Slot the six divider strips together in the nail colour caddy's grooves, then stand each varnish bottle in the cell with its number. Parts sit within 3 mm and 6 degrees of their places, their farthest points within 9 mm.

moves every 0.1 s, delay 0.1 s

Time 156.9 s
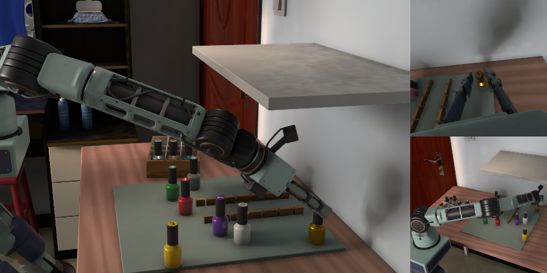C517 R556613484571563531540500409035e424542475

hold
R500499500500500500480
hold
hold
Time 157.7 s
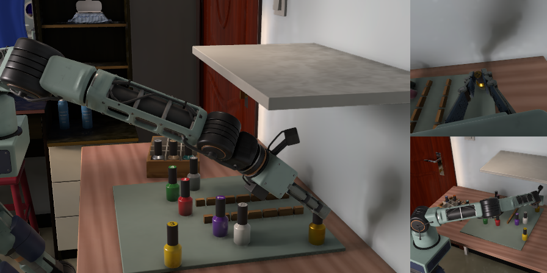C517 R556613484571563531540500409020e424542475

R500493500
R500486500
R498482501
R495485504500499500500
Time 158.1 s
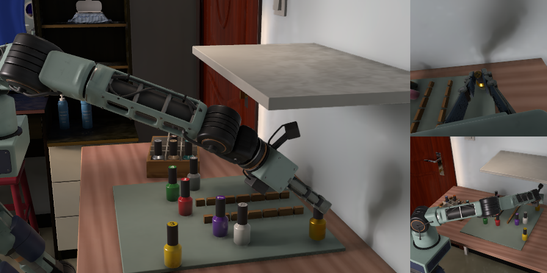C517 R556609484571564531540499408020e423539475

R487488512501496499500
R477491521501492498500e479495487
R468492529501490498500e472496483
R465492533501488498500e473495485
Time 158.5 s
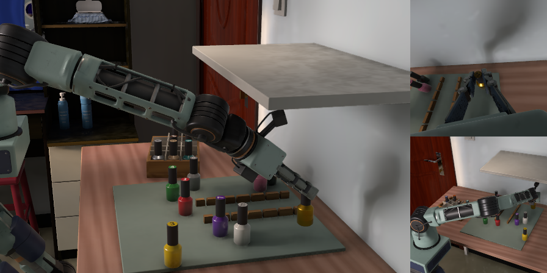C517 R544604494568562539550499414020e415535471

R463491536501487499500e475493488
R463491537501487500500
R464489537501488500500
R465487538501488500500
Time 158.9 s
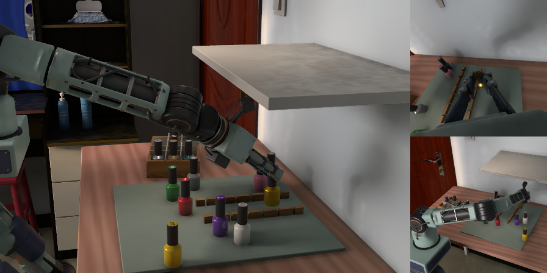C517 R530601508562561550563499422020e404531466

R466487538501488500500
R467486539500488500500
R467486539500488501500
R467486540500488501500
